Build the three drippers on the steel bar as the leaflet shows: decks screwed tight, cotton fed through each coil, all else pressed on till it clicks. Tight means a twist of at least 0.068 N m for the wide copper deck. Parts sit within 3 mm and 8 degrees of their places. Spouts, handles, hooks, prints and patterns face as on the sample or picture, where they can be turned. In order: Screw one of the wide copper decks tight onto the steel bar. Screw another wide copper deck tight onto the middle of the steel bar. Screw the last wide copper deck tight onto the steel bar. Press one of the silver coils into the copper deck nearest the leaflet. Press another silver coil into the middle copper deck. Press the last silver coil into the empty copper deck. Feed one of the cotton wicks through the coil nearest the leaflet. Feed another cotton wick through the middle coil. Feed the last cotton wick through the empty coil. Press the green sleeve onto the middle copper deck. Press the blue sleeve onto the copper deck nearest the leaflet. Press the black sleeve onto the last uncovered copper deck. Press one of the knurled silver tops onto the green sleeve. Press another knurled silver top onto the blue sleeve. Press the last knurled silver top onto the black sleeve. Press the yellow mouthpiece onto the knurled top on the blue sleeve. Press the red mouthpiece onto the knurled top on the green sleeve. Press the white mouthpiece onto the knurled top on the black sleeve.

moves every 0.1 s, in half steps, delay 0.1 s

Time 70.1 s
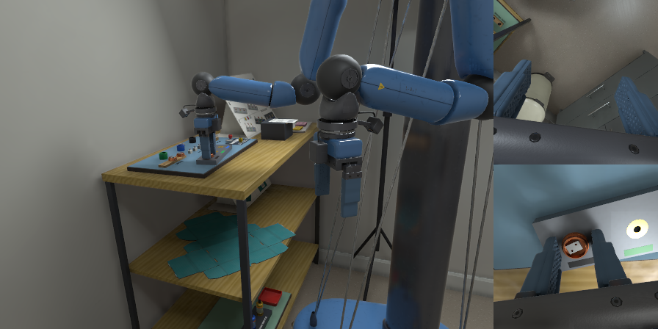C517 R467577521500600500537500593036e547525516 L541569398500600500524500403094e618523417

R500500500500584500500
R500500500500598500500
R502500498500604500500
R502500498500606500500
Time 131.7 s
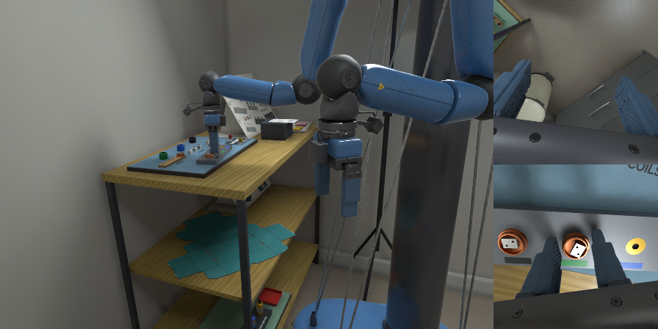C517 R471577537500600500485500599036e548525519 L541569398500600500524500403094e618523417

R500500500500400500500
R500498500500394500500
R500498500500394500500
R500500500500394500500
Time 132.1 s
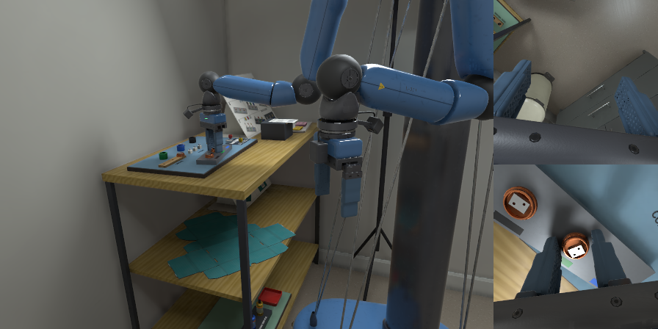C517 R471577537500600500422500562036e548525519 L541569398500600500524500403094e618523417

R500500500500394500500
R500500500500394500500
R500500500500392500500
R500500500500392500500
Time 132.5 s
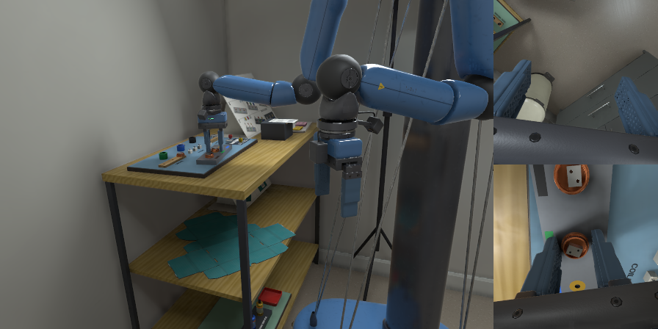C517 R470577537500600500400500496036e548525519 L541569398500600500524500403094e618523417

R500500500500394500500
R500500500500394500500
R500500500500394500500
R502500500500392500500
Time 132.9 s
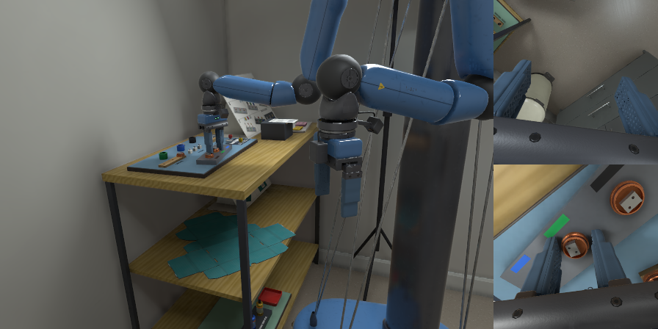C517 R470577537500600500442500418036e548525519 L541569398500600500524500403094e618523417

R502500500500394500500
R500498500500394500500
R500498500500392500500
R500500500500392500500
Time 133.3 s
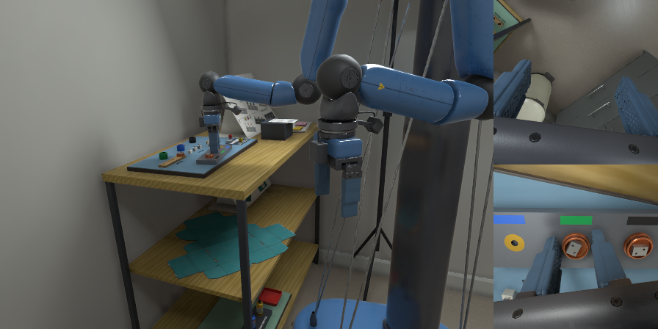C517 R471577537500600500520500402036e548525519 L541569398500600500524500403094e618523417

R500500500500394500500
R500500500502394500500
R500500500502394500500
R500500500500394500500
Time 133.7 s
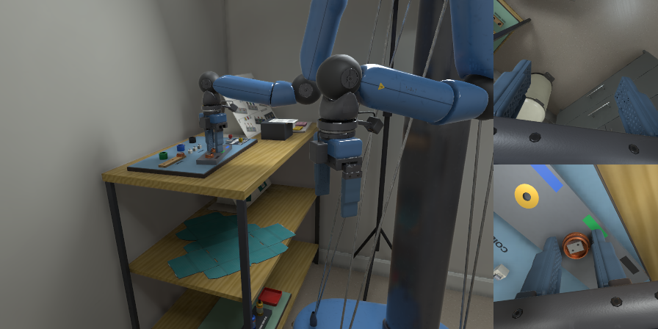C517 R471577537500600500585500447036e548525519 L541569398500600500524500403094e618523417

R500500500500392500500
R500500500500392500500
R500500500500394500500
R500500500500394500500
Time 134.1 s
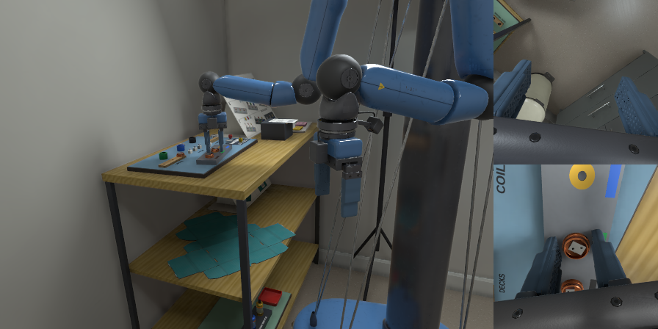C517 R470577537500600500597500526036e548525519 L541569398500600500524500403094e618523417

R500498500500396500489
R500498500500408500500
R500500500500428500500
R500500500500460500500
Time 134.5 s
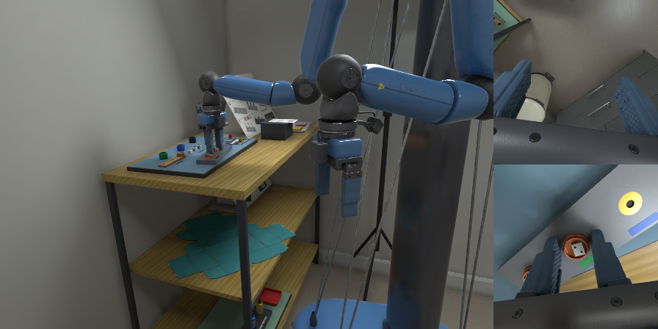C517 R470577537500600500555500583036e548525519 L541569398500600500524500403094e618523417

R500500500500486500500
hold
hold
R500500500500500500495
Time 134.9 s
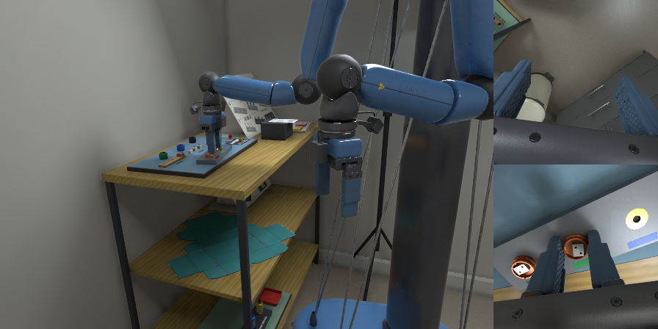C517 R470577537500600500545500589028e548525519 L541569398500600500524500403094e618523417

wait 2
R500500500500530500500
R500500500500562502500
R500500500500586502500
R500500500500600500500
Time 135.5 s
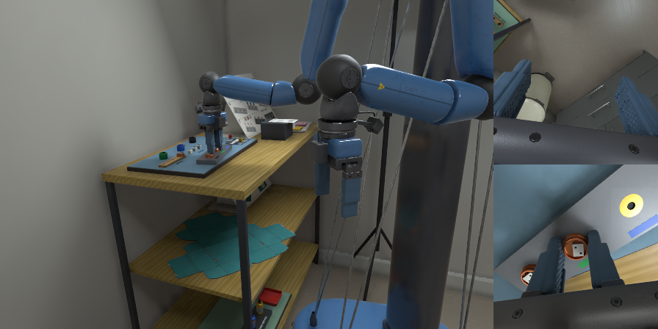C517 R471577537500600500577500564028e548525519 L541569398500600500524500403094e618523417

R500500498498604500500
R500500498500606500500
R500500498500606500500
R500500500500606502500
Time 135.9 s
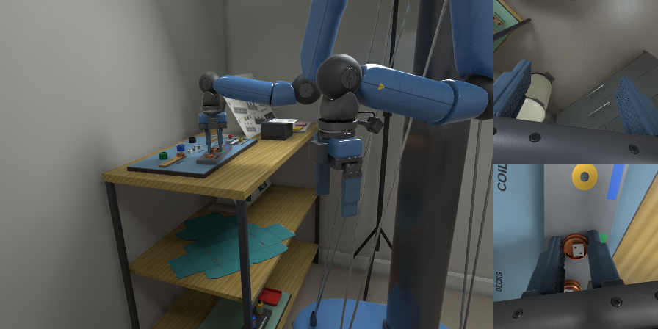C517 R471577537500600500599500489028e548525519 L541569398500600500524500403094e618523417

R500500500500608500500
R500500500500608500500
R498500500500606502500
R498500500500606502500
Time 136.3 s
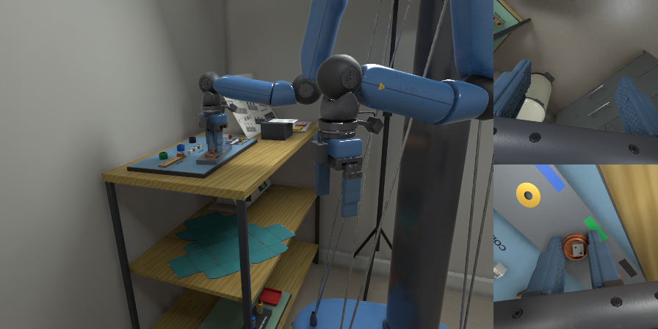C517 R471577537500600500560500420028e548525519 L541569398500600500524500403094e618523417

R498500500500606502500
R498500500500608500500
R498500500500608500500
R498500500500606502500
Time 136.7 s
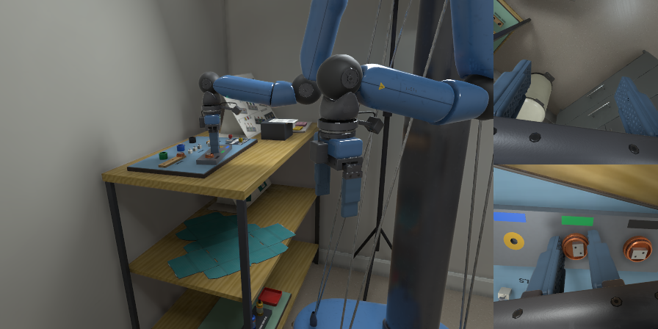C517 R471577537500600500483500401028e548525519 L541569398500600500524500403094e618523417

R498500500500606502500
R498500500500606500500
R498500500500606500500
R498500500500608500500
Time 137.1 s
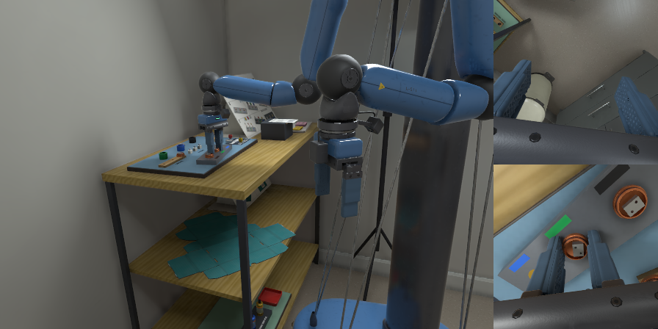C517 R471577537500600500417500444028e548525519 L541569398500600500524500403094e618523417

R500500500500608500500
R500500500500606500500
R500500500500606500500
R500500500500608500500
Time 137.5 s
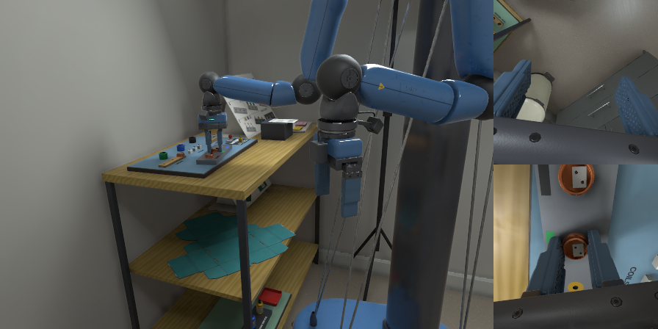C517 R471577537500600500402500522028e548525519 L541569398500600500524500403094e618523417

R500500500500606500500
R500500500500606500500
R500500500500608500500
R500500500500604500500
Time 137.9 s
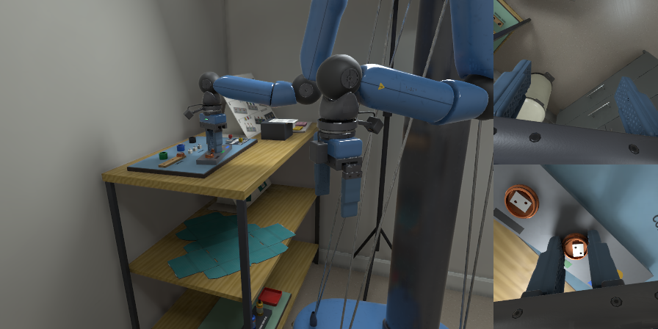C517 R470577537500600500441500580028e548525519 L541569398500600500524500403094e618523417

R500500500500588500500
R500500500500568500510
R500500500500540500508
R500500500500512500500
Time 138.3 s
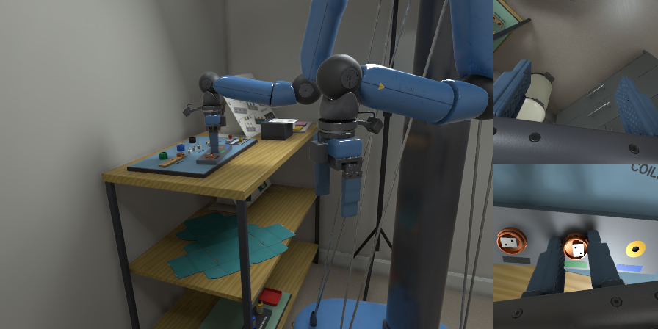C517 R470577537500600500497500600028e548525519 L541569398500600500524500403094e618523417

R500500500500476500500
R500500500500442500500
R500498500500416500500
R500498500500400500500
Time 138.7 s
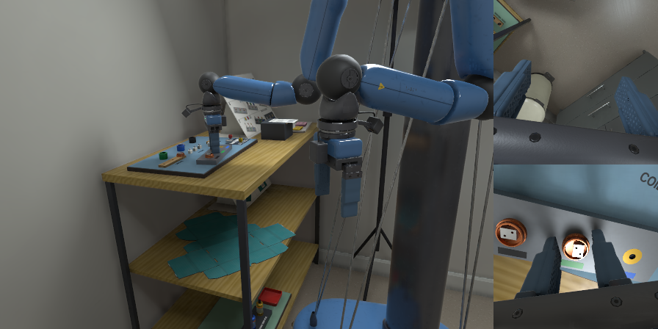C517 R470577537500600500461500592036e548525519 L541569398500600500524500403094e618523417

R500500500500396500500
R500500500500394500500
R502500500500394500500
R502498500500392500500
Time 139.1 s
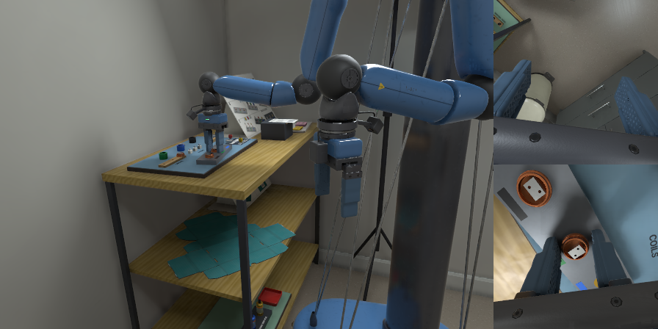C517 R471577537500600500407500536036e548525519 L541569398500600500524500403094e618523417

R500498500500392500500
R500500500500394500500
R500500500500394500500
R500500500500394500500
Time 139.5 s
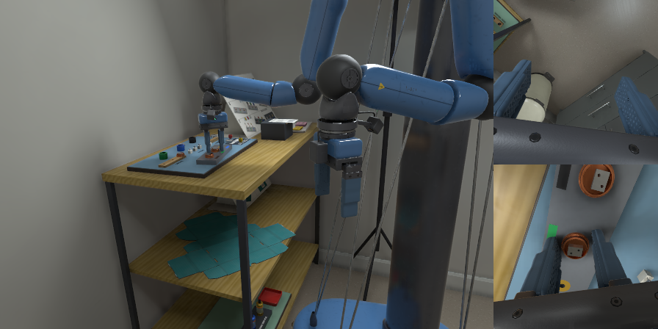C517 R471577537500600500410500457036e548525519 L541569398500600500524500403094e618523417

R500500500500392500500
R500500500500392500500
R500498500500394500500
R500498500500394500500
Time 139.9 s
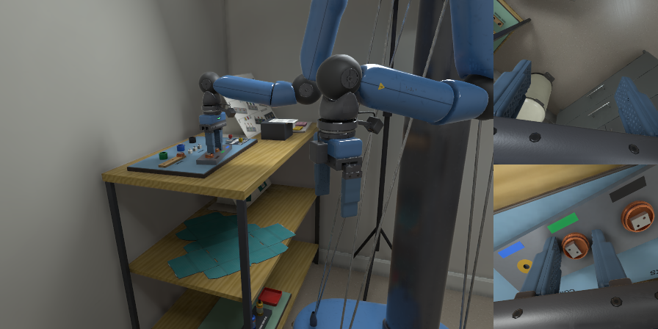C517 R471577537500600500469500405036e548525519 L541569398500600500524500403094e618523417

R500500500500392500500
R500500500502394500500
R500500500502394500500
R500500500500392500500
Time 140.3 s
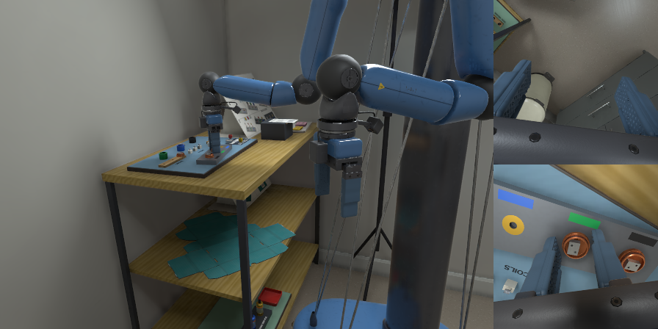C517 R470577537500600500548500412036e548525519 L541569398500600500524500403094e618523417

R500500500500394500500
R500498500500394500500
R500498500500392500500
R500500500500392500500
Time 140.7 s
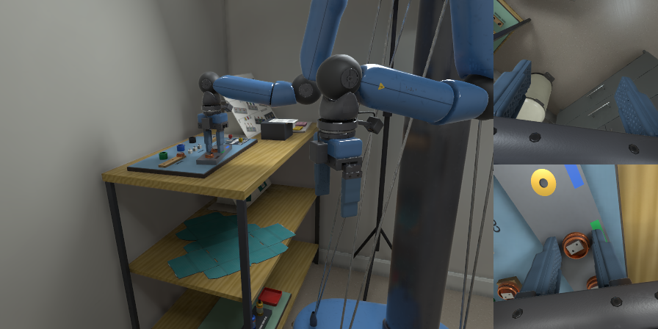C517 R470577537500600500597500475036e548525519 L541569398500600500524500403094e618523417

R502500500500394500500
R500498500500394500500
R500498500500394500500
R500500500500396500489
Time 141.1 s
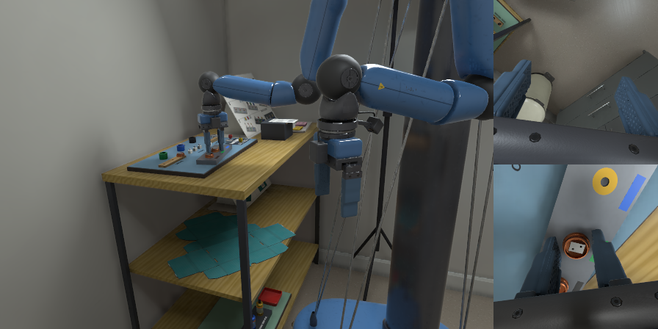C517 R470577537500600500585500553036e548525519 L541569398500600500524500403094e618523417

R500500500500408500500
R500500500500428502500
R500500500500460502500
R502500500500486500500
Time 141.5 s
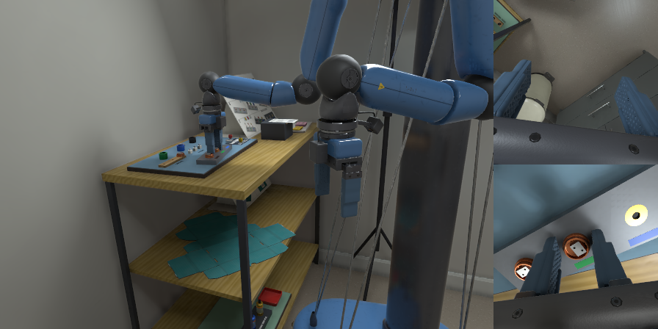C517 R470577537500600500547500588030e548525519 L541569398500600500524500403094e618523417

hold
hold
R500500500500502500495
hold
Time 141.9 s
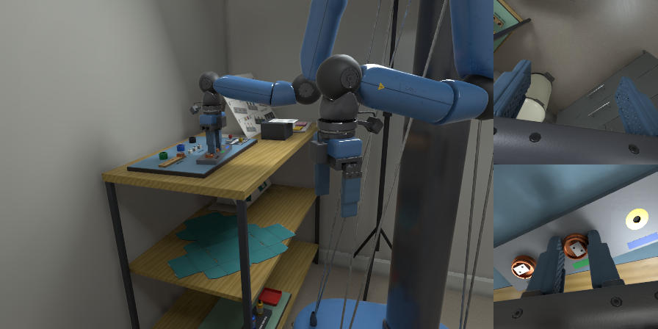C517 R470577537500600500545500589028e548525519 L541569398500600500524500403094e618523417

R500500500500500500500
hold
hold
R500500500500530500500
R500500500500562500500
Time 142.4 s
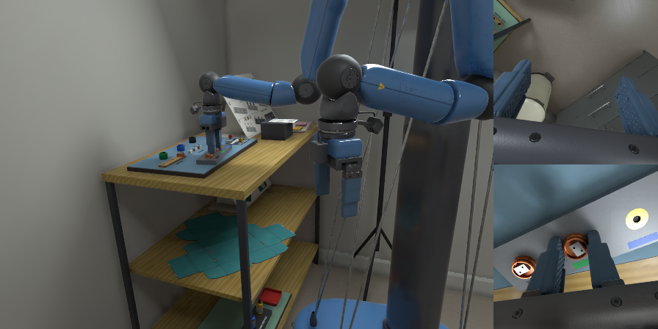C517 R470577537500600500553500585028e548525519 L541569398500600500524500403094e618523417

R500500500500584500500
R500500500500598500500
R500500498500606500500
R500500498500606500500
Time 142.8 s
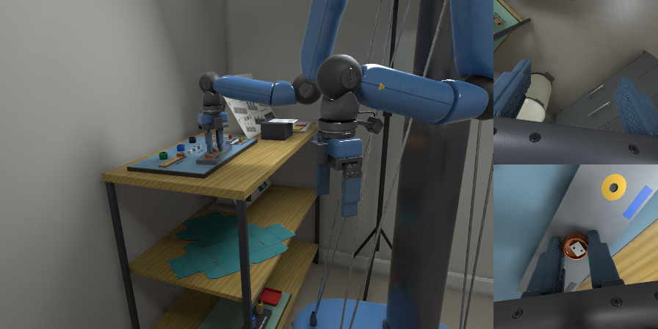C517 R471577537500600500596500529028e548525519 L541569398500600500524500403094e618523417

R500500498500606500500
R500500498498606500500
R500500498498606500500
R500500500500608500500
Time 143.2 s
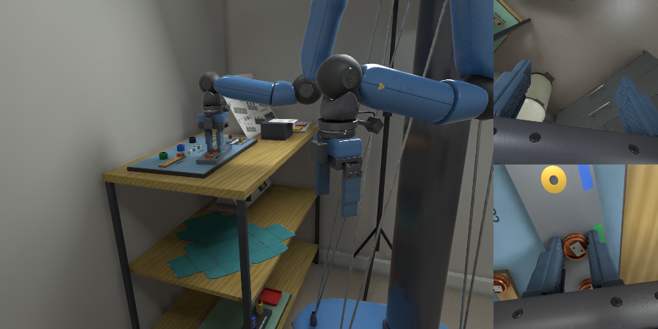C517 R471577537500600500587500451028e548525519 L541569398500600500524500403094e618523417

R498500500500608500500
R498500500500608500500
R498500500500606500500
R498500500498606500500
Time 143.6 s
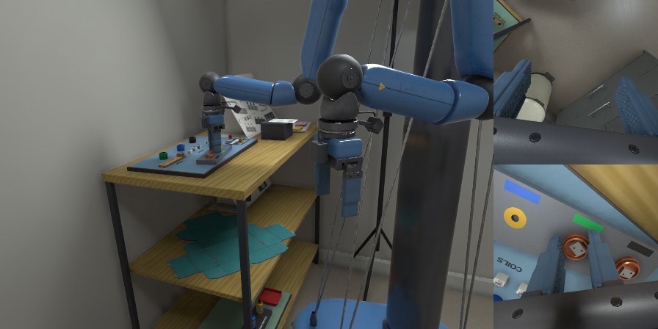C517 R471577537500600500524500403028e548525519 L541569398500600500524500403094e618523417

R498500500500606500500
R498500500500606500500
R498500500500608502500
R498500500500608502500
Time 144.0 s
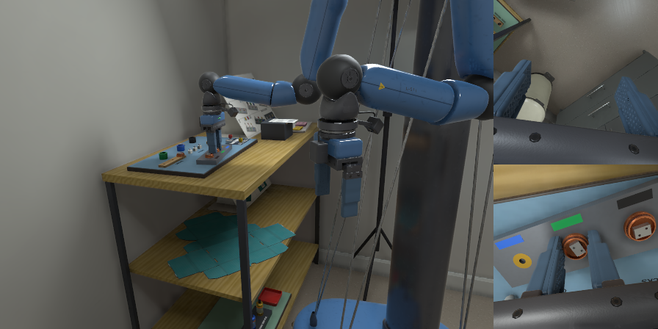C517 R471577537500600500446500416028e548525519 L541569398500600500524500403094e618523417

R498500500500606502500
R498500500500606500500
R498500502500608502500
R498500502500606502500
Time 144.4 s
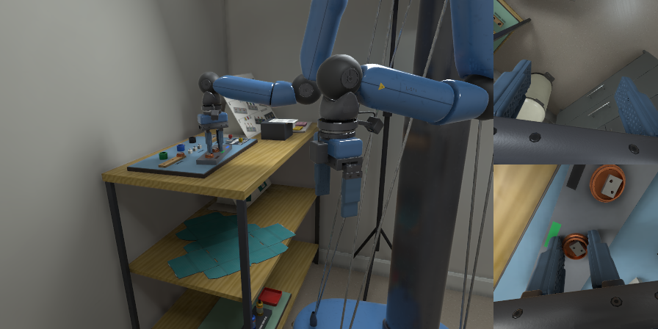C517 R471577537500600500402500482028e548525519 L541569398500600500524500403094e618523417

R500500502500606500500
R500500502500608502500
R500500502500606502500
R500500500500606500500
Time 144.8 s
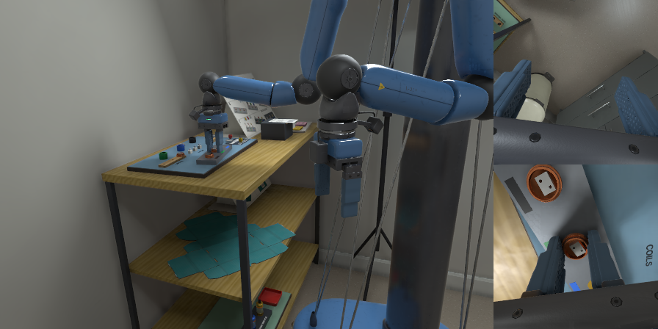C517 R471577537500600500414500550028e548525519 L541569398500600500524500403094e618523417

R500500500500608500500
R500500500500604500500
R500500500500588500500
R500500500500568500510
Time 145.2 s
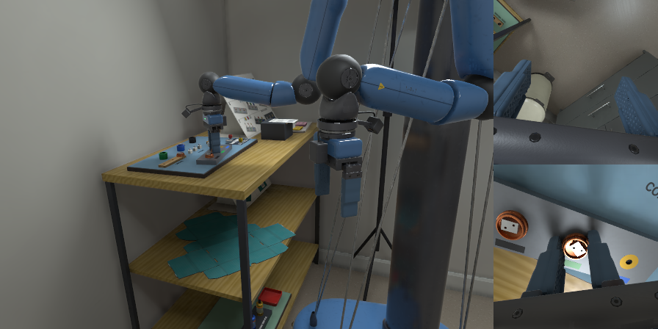C517 R470577537500600500475500597028e548525519 L541569398500600500524500403094e618523417

R500498500500540500508
R500498500500512500500
R500498500500476500500
R502500500500442500500
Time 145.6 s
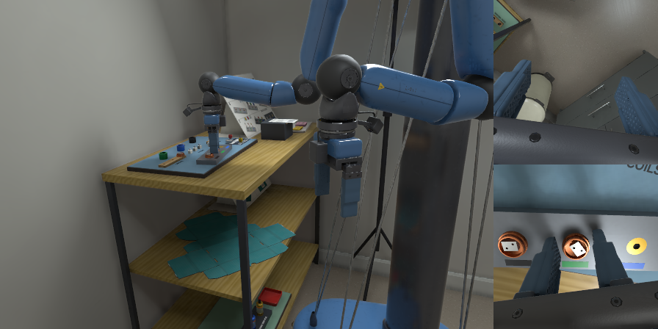C517 R470577537500600500492500600036e548525519 L541569398500600500524500403094e618523417

R502500500500416500500
R500500500500400500500
R500500500500394500500
R500500500500394500500
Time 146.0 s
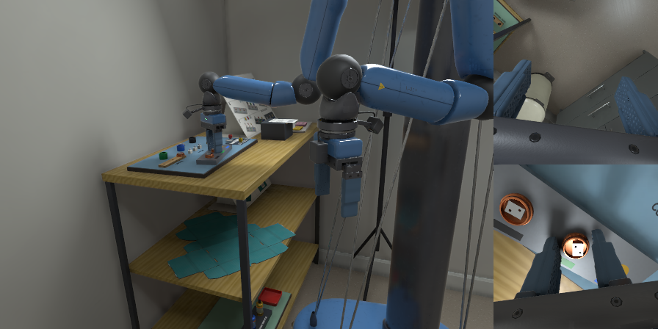C517 R471577537500600500428500570036e548525519 L541569398500600500524500403094e618523417

R500500500500394500500
R500498500500394500500
R500498500500394500500
R500500500500392500500
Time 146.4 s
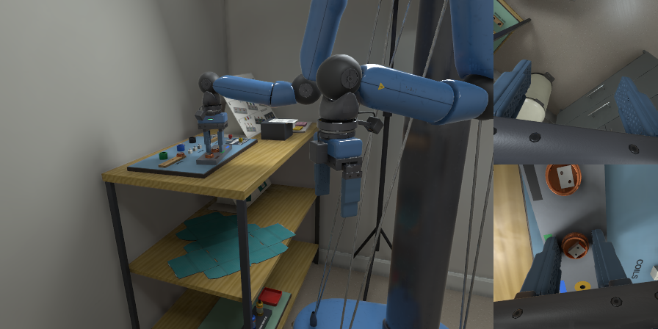C517 R470577537500600500400500496036e548525519 L541569398500600500524500403094e618523417

R500500500500392500500
R500500500500394500500
R500500500500394500500
R500500500500394500500
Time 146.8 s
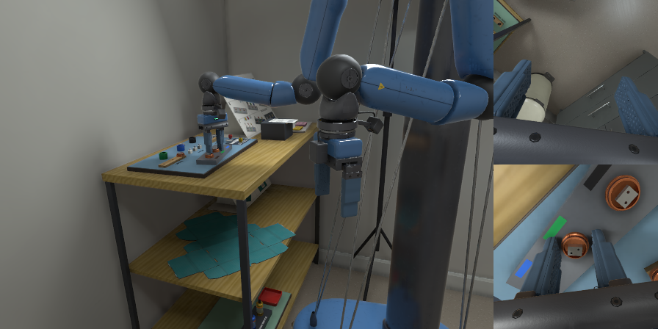C517 R470577537500600500434500425036e548525519 L541569398500600500524500403094e618523417

R502498500500394500500
R502498500500392500500
R500500500500394500500
R500500500500394500500
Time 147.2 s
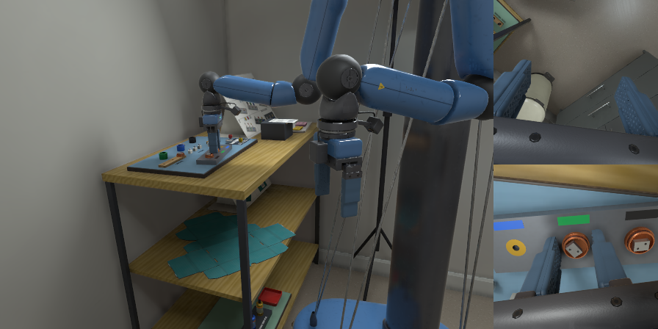C517 R471577537500600500509500400036e548525519 L541569398500600500524500403094e618523417

R500500500500392500500
R500500500500392500500
R500500500500394500500
R500498500500394500500
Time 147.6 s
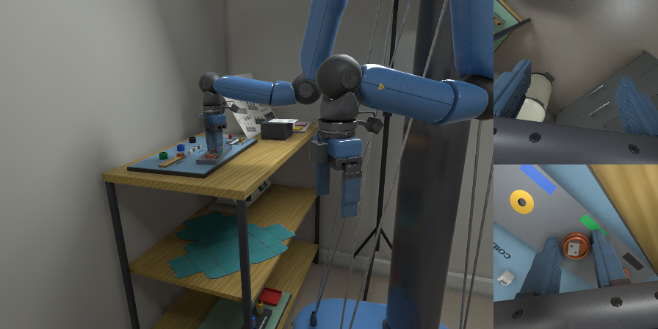C517 R471577537500600500579500439036e548525519 L541569398500600500524500403094e618523417

R500498500500394500500
R500498500500394500500
R500500500500392500500
R500500500500394502500
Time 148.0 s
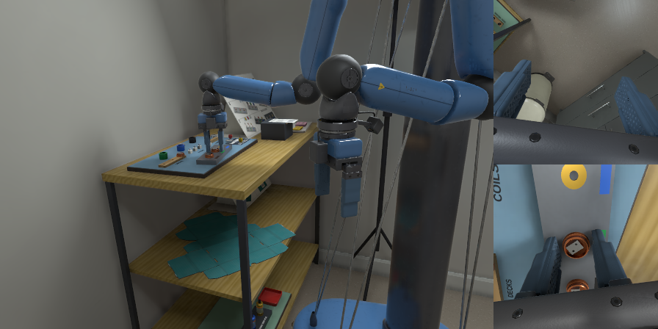C517 R470577537500600500599500515036e548525519 L541569398500600500524500403094e618523417

R500500500500394502500
R500500500502396500488
R500500500502408500500
R500498500500428500500
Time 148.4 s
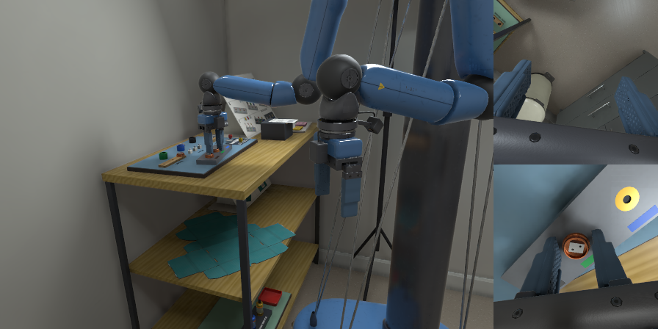C517 R470577537500600500561500580036e548525519 L541569398500600500524500403094e618523417

R500498500500460500500
R500500500500486500500
hold
R500500500500500500495
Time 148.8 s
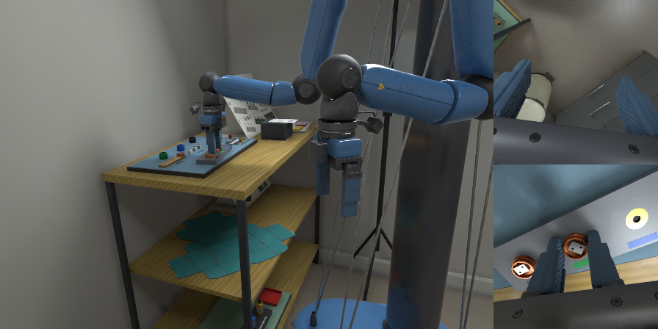C517 R470577537500600500545500589028e548525519 L541569398500600500524500403094e618523417

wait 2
R500500500500530500500
R500500500500560500500
R500500498500580500500
R500500498500594500500
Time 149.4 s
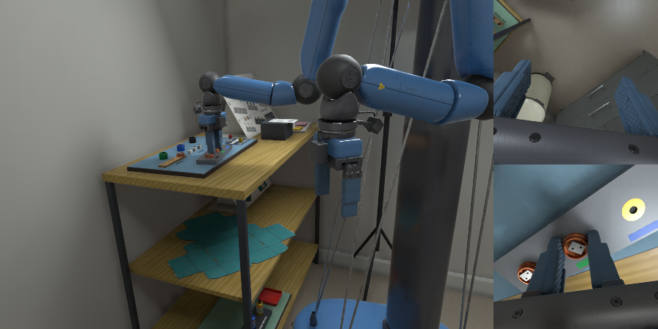C517 R471577537500600500570500572028e548525519 L541569398500600500524500403094e618523417

R500498498498602500500
R500498500498604500500
R500498500500602500500
R500498498500602500500
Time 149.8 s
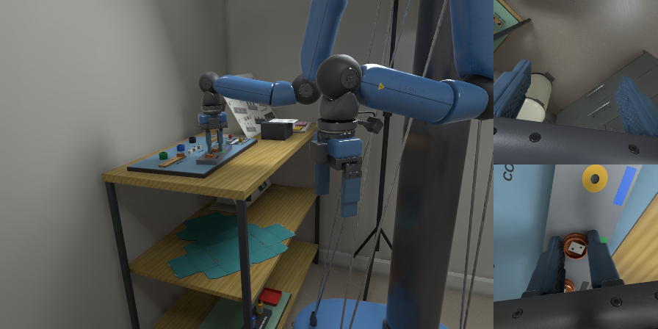C517 R471577537500600500600500503028e548525519 L541569398500600500524500403094e618523417

R500498498500604500500
R498498498500602500500
R498498500500602500500
R498498500500604500500
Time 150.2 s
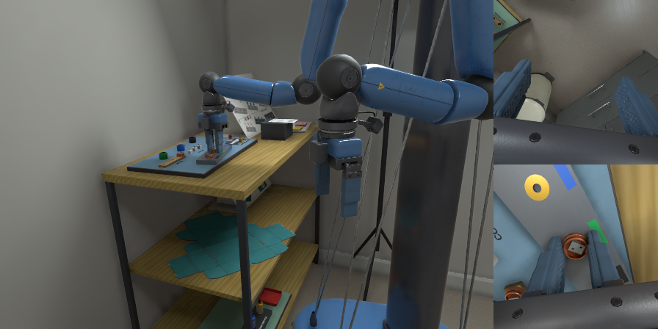C517 R471577537500600500573500432028e548525519 L541569398500600500524500403094e618523417

R498498500500602500500
R498498500500602502500
R498498500500604502500
R498498500500604500500
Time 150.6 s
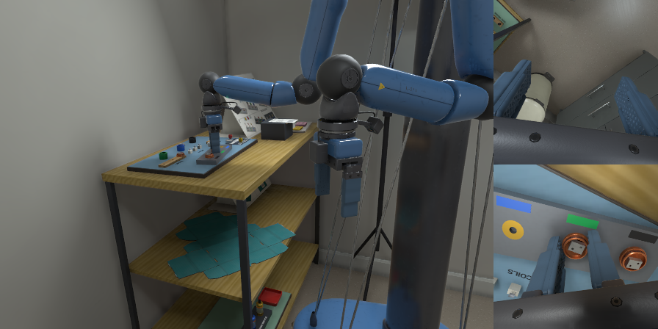C517 R471577537500600500514500401028e548525519 L541569398500600500524500403094e618523417

R498498500500602500500
R498498500500602500500
R498498500500604502500
R498498500500604502500
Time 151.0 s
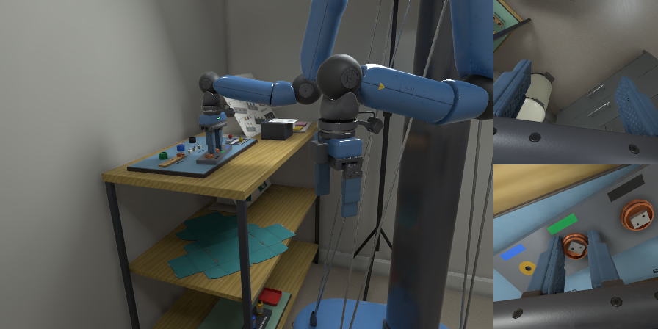C517 R471577537500600500432500427028e548525519 L541569398500600500524500403094e618523417

R498498500500602500500
R498498500500602500500
R500498500500602500500
R500498500500602500500
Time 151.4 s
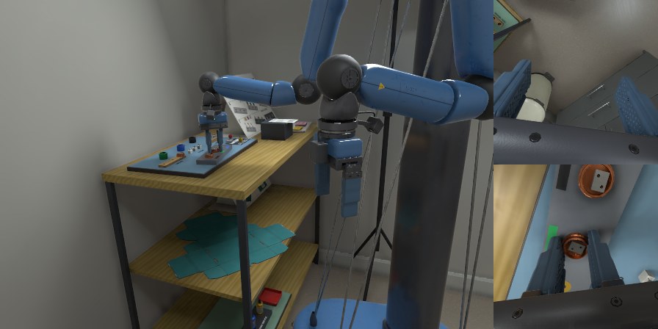C517 R471577537500600500400500496028e548525519 L541569398500600500524500403094e618523417

R500498500500602500500
R500498500500604500500
R500498500500604500500
R500498500500600500500
